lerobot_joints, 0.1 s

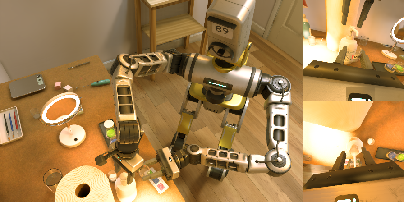R joints 119 23 -117 62 -68 84 -126, 588 -193 913, 17 -7 -98, -36 -93 0, 48. L joints 72 14 -96 96 151 38 104, 523 -153 841, 69 -72 1, -72 -69 0, 39. Torso joints 224. Base. Camera 902 39 1706, -61 -26 -75, -39 92 0
{"right_j1.pos": 119.0, "right_j2.pos": 22.7, "right_j3.pos": -117.0, "right_j4.pos": 61.6, "right_j5.pos": -68.4, "right_j6.pos": 84.2, "right_j7.pos": -126.1, "right_grip.pos": 44, "left_j1.pos": 72.5, "left_j2.pos": 14.5, "left_j3.pos": -95.7, "left_j4.pos": 95.9, "left_j5.pos": 151.0, "left_j6.pos": 38.0, "left_j7.pos": 103.5, "left_grip.pos": 36, "t1.pos": 223.6, "forward.pos": 0.0, "left.pos": 0.0, "turn_left.pos": 0.0}

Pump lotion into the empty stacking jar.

{"right_j1.pos": 118.6, "right_j2.pos": 23.2, "right_j3.pos": -118.0, "right_j4.pos": 63.2, "right_j5.pos": -68.4, "right_j6.pos": 82.6, "right_j7.pos": -124.9, "right_grip.pos": 44, "left_j1.pos": 72.6, "left_j2.pos": 12.2, "left_j3.pos": -95.1, "left_j4.pos": 92.2, "left_j5.pos": 151.3, "left_j6.pos": 36.4, "left_j7.pos": 103.7, "left_grip.pos": 1, "t1.pos": 222.8, "forward.pos": -0.3, "left.pos": 0.0, "turn_left.pos": 0.0}
